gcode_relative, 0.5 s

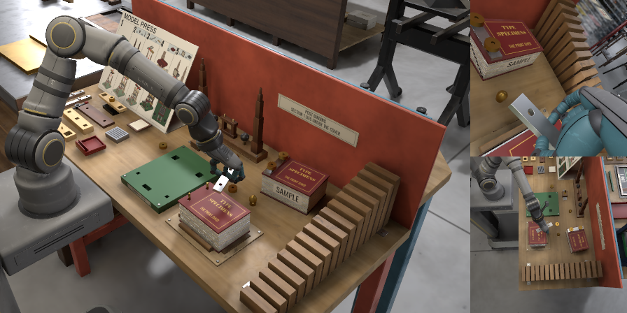R 389 -289 1010, -2 19 -98, 41 -90 -18, 10, tips 14 24 90, 15 54 91, 5 38 53. Base. Camera -235 -948 1765, 56 57 -60, 72 -69 3

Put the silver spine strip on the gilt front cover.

G91 G1 X-62.1 Y38.3 Z-4.0 A-9.4 B-0.9 C-19.3 S0.0
